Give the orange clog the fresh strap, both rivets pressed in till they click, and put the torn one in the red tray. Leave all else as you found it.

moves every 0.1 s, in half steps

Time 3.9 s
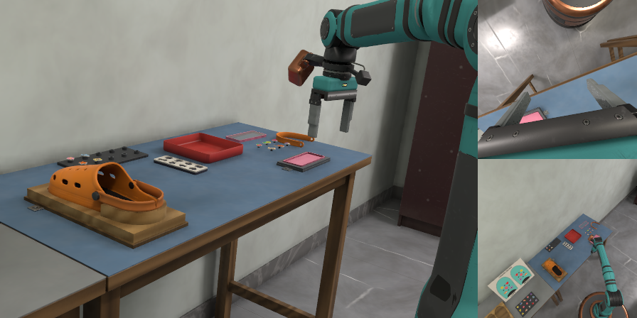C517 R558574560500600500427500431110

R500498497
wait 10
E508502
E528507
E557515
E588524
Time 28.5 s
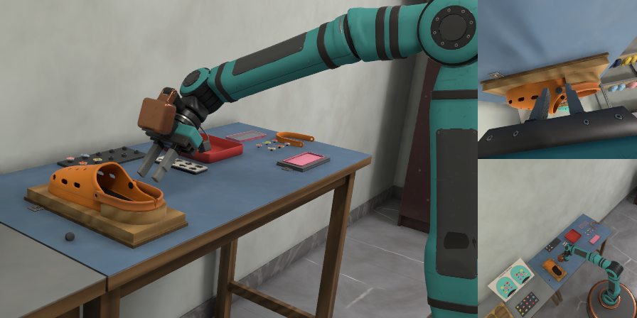C517 R461597523459571442581500442030

R491512484
R486518478
R484516474
R486510478
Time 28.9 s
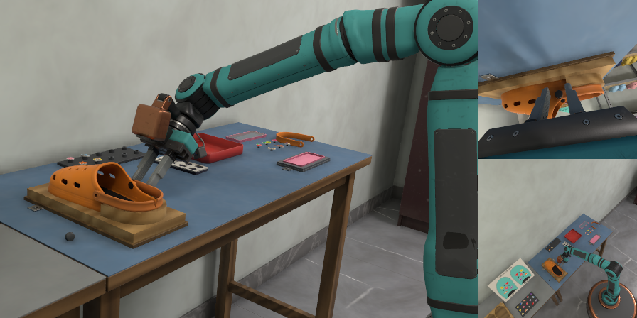C517 R458600520459571442581500442030

R490504483
R493500490
hold
hold
R502498499
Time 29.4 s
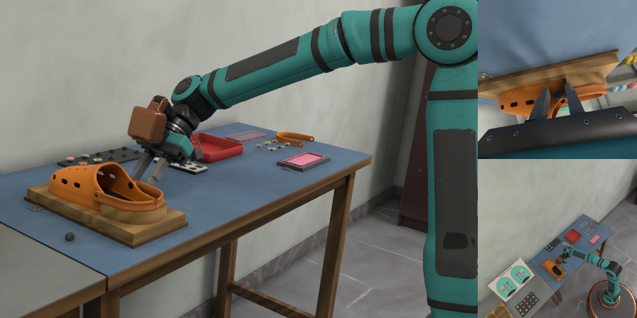C517 R457601518459571442581500442030

hold
R502498499500500500470
hold
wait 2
R500498500
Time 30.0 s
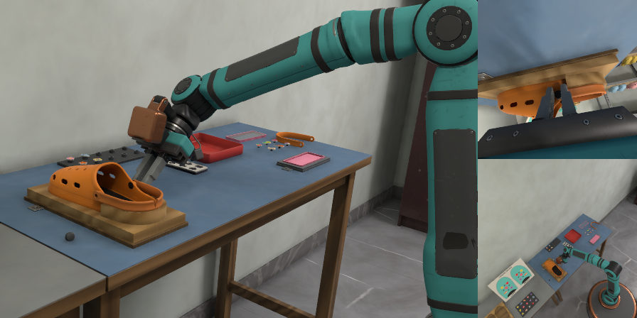C517 R457601518459571442581500442014

R496498508
R492498513500502500500
R500498510
R509500506
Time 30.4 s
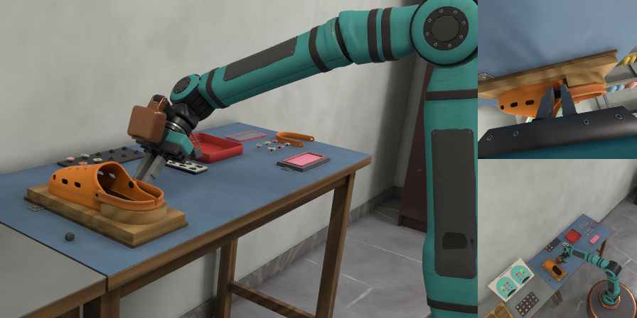C517 R457601519460570441582499443014

R523500518
R530498533
R525496528
R516496515
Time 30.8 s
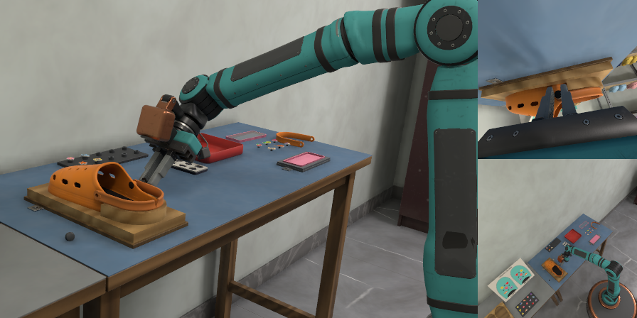C517 R461601523458570443581500441014

hold
hold
R502498499
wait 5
R503498500503510498509
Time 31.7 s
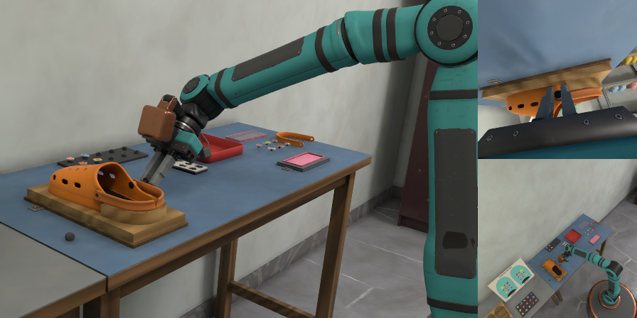C517 R461601523459571443581500441014

R507500503506520495500
R512502503510538493500
R519504505513552487500
R524506508515566484500
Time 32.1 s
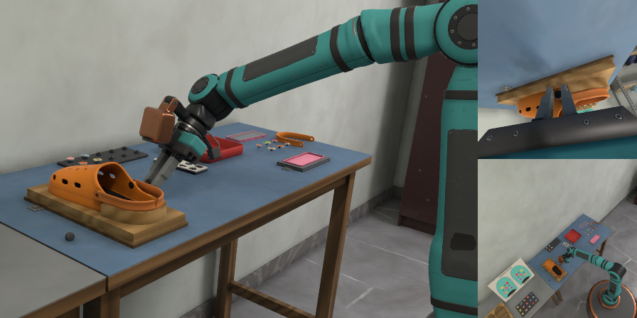C517 R463602524451576457565499424015

R526506508516572480500
R524508508514576478500
R524508507512578477500
R523508508508576477500
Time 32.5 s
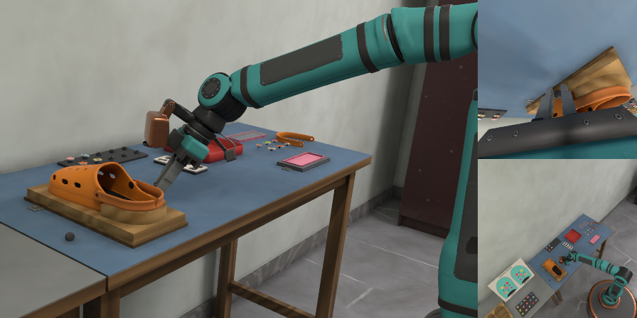C517 R467604526450585486526499403015

R523506507506576477500
R523506507503574474500
R522506506500576474500
R520508506497576474500
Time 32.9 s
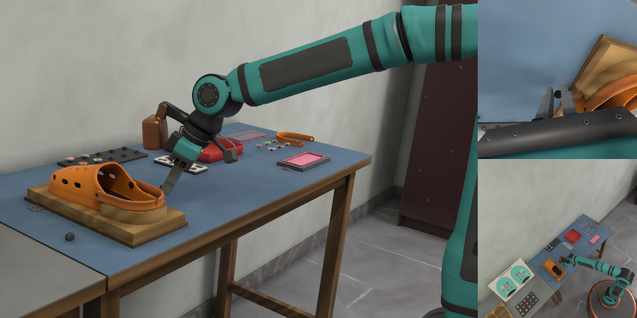C517 R470605527462592507481499402015

R519508508495576474500
R516514506493568479500
R515522505492556484500
R510530502495536489500
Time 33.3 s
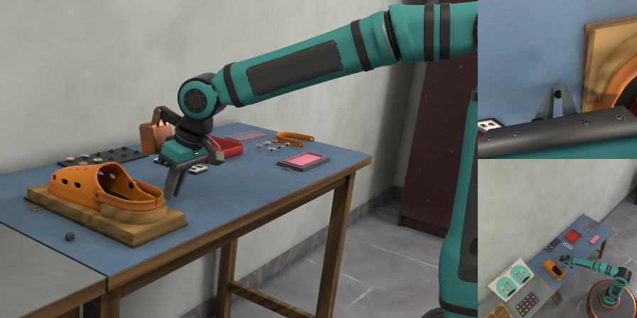C517 R473609528477596514445500416015

R505532501
R504522499
R504510499500500500515
hold
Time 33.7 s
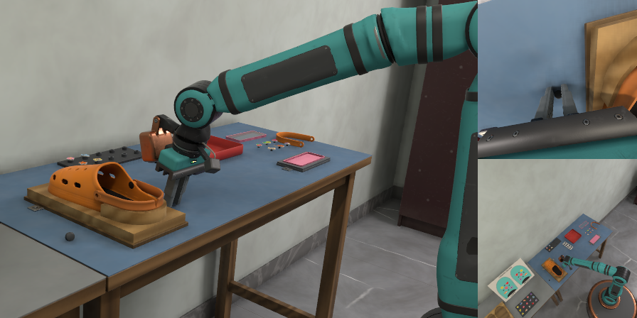C517 R473613528480597515442500419028

hold
hold
hold
hold
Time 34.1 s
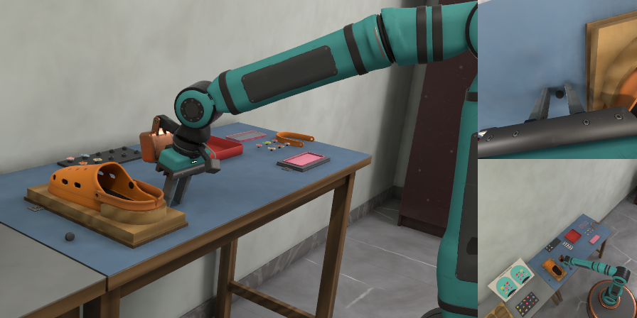C517 R473613528480597515442500419030

R505482497503500505500
R507462493507500510500
R508432484514500520500
R504408475519500526500
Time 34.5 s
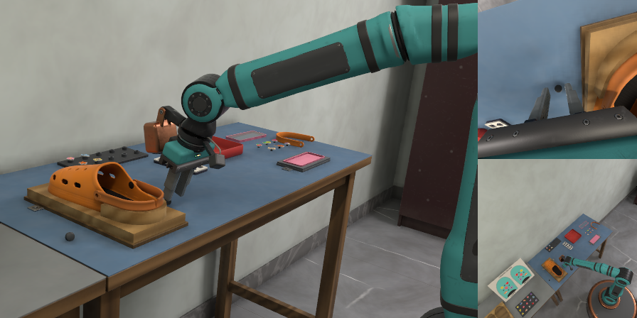C517 R474606526473594520442500419030

R495392459524502534500
R483390446527502537516
R462418424525500538500
R443452408522500534534
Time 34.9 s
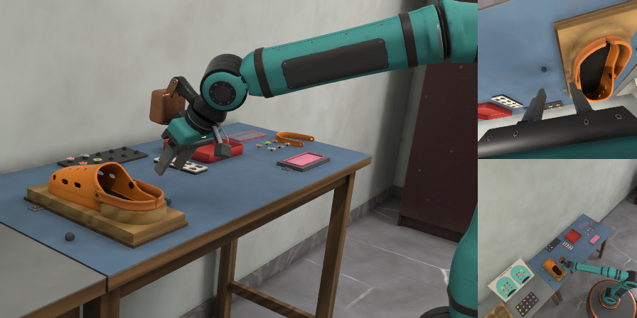C517 R470589516454582534441500419056

R434486402518500529500
R436502408515500521540
R450508428510498517536
R465506449505498511500
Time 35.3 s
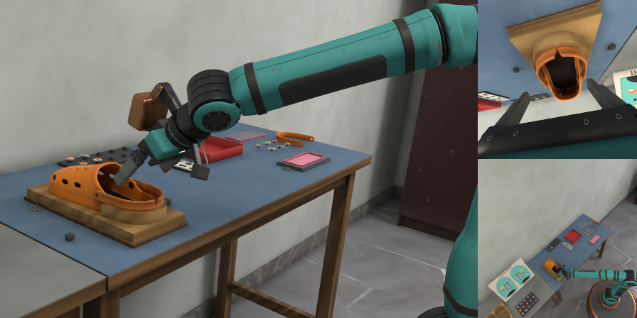C517 R459589502445573541441500419110

R483502473
R495500489
R502498496501500502500
R503498498
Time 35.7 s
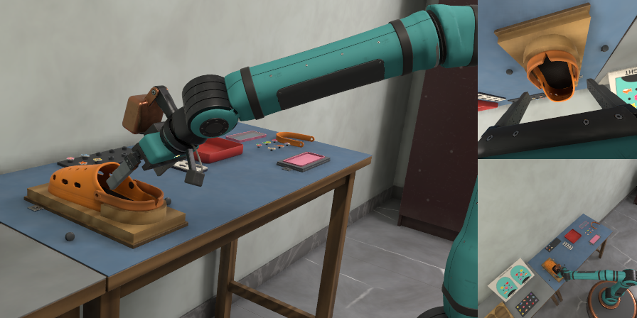C517 R458590499443572541441500419110

hold
hold
R499512506
R497524510500498500500
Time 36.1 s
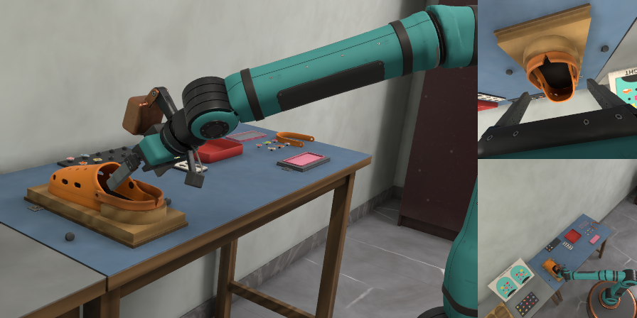C517 R458591500443571541441500419110

R495534511
R499534506
R501530502
R503526500
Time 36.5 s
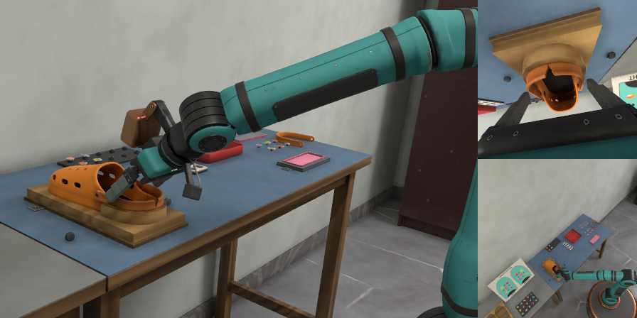C517 R457597501443571541442500419110

R502516499
hold
hold
R503498500
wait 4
R503496500
hold
hold
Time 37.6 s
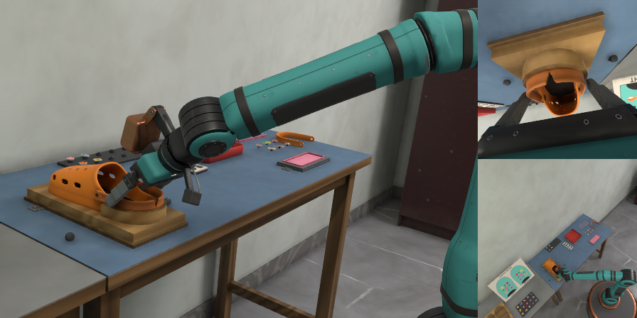C517 R457599501443571541442500419110

R503498500500500500484
hold
hold
hold
R506490498
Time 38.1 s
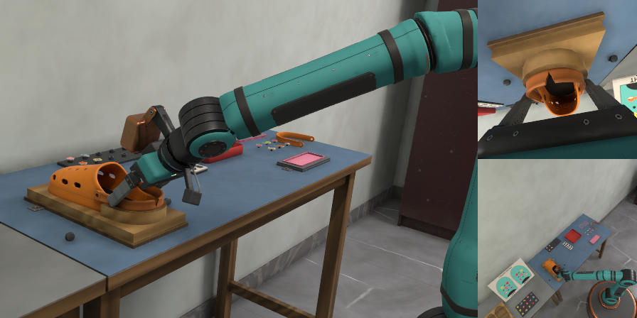C517 R457599501443571541442500418100

R513476494
R517450490
R517422490
R515410514
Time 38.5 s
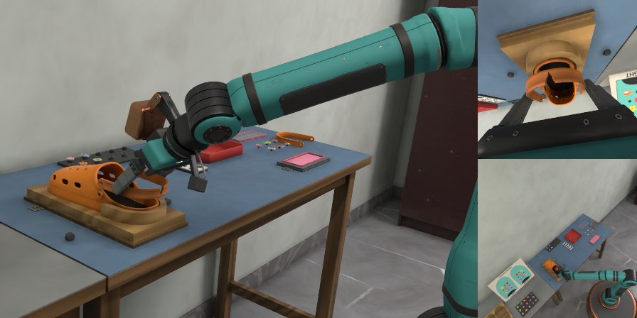C517 R459590499443571541442500419100

R517418554
R521442598
R524468627
R528488640
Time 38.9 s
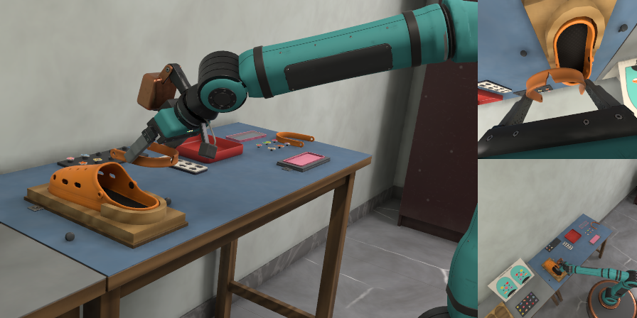C517 R462581516443572540442500418100

R527498642501502502500
R528500644
R528500644
R530500646
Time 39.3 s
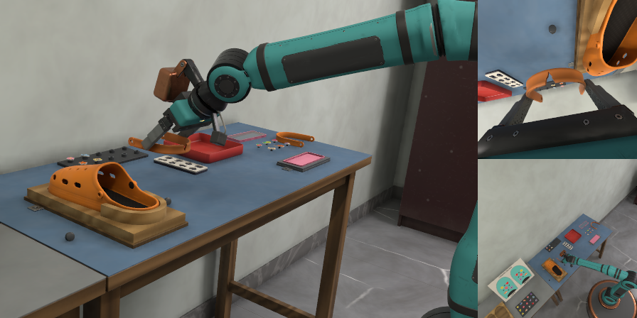C517 R467581540443572540442499419100

R529500644
R530500646502502499500
R527502645
R529502647
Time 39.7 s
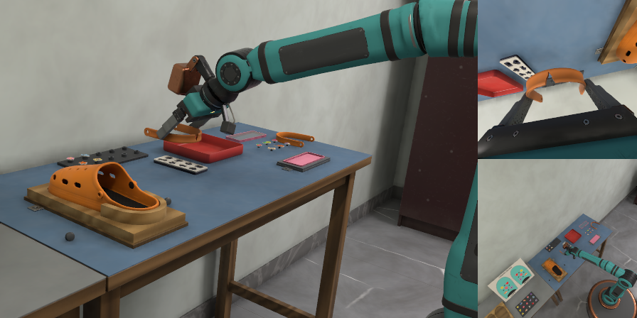C517 R471582565443572540442499419100

R528500645
R528500645501502502500
R528500645
R528502645
